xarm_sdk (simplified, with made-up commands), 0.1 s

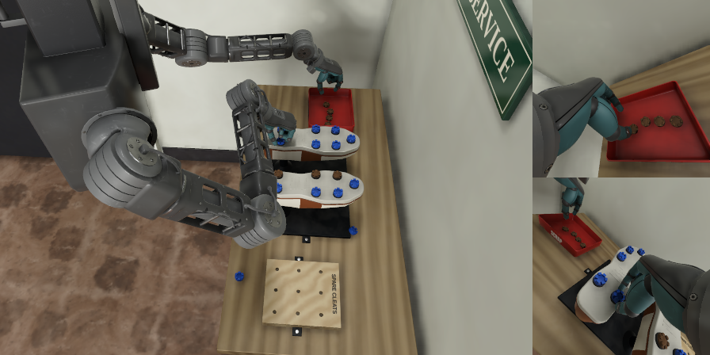R 428 82 166, 0 -1 -100, 99 -10 0, 12, tips 9 28 124, 16 65 125, 7 45 63, -10 43 56. L 681 326 98, 0 0 -100, -100 0 0, 21, tips 15 -21 124, 16 -72 126, 7 -43 74, -10 -40 66. Base. Camera 153 -757 1107, 16 60 -79, 96 -27 -1
right.set_servo_cartesian([428.3, 81.7, 166.0, -179.9, 0.3, 84.1])
right.set_gripper_position(109)
right.move_thumb(8.7, 27.6, 123.6)
right.move_index(16.2, 64.7, 124.7)
right.move_middle(6.7, 45.2, 62.7)
right.move_ring(-9.9, 42.7, 55.9)
left.set_servo_cartesian([681.4, 326.5, 97.7, 180.0, 0.1, -90.0])
left.set_gripper_position(190)
left.move_thumb(15.3, -21.1, 124.3)
left.move_index(15.6, -72.2, 125.5)
left.move_middle(6.7, -43.1, 73.9)
left.move_ring(-10.0, -40.5, 65.8)
base.move(0.0, 0.0, 0.0)

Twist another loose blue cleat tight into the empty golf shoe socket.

right.set_servo_cartesian([427.8, 82.2, 174.1, -179.9, 0.3, 84.2])
right.set_gripper_position(140)
right.move_thumb(10.2, 23.3, 123.6)
right.move_index(16.1, 68.6, 124.7)
right.move_middle(6.8, 44.4, 63.4)
right.move_ring(-9.9, 42.2, 56.8)
left.set_servo_cartesian([671.9, 296.6, 122.7, 179.9, 0.1, -97.7])
left.set_gripper_position(194)
left.move_thumb(15.4, -20.9, 124.3)
left.move_index(15.0, -71.7, 125.5)
left.move_middle(6.7, -43.1, 74.0)
left.move_ring(-10.0, -40.5, 65.9)
base.move(-0.1, 0.0, 0.0)
